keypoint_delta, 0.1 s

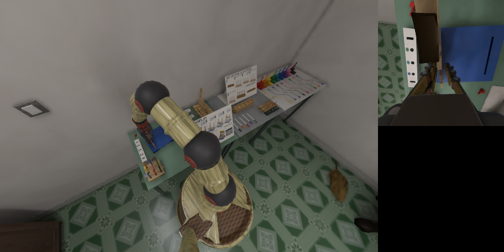R -306 890 485, -1 100 0, 78 0 62, 24. Camera 969, 0 82 57, 100 0 0

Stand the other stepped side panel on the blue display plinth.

R501484500
